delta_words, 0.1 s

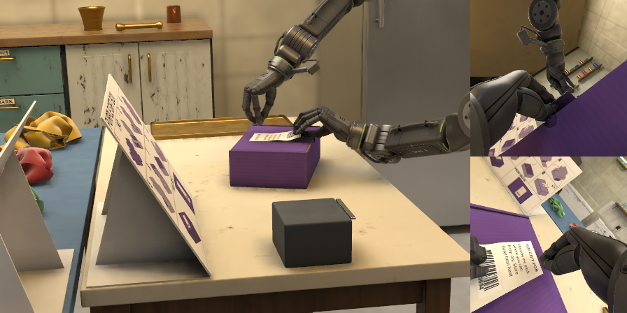R 43 381 1743, -12 99 -7, -87 -13 -47, 0, tips 11 35 104, 18 42 105, 3 43 104, -10 42 102, -23 44 92. L 130 398 1705, -90 38 21, 37 93 -9, 0, tips 13 -33 104, 18 -42 105, 4 -42 104, -10 -40 102, -23 -40 92. Base. Camera 497, -1 26 97, 100 3 0

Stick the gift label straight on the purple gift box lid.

R down 21 near 20 tipaway 0t501505499i501499500m500500500r500500500l500500500 L right 0 tipaway 0t500491497i499507497m500503498r500501500l499499500 B500500500
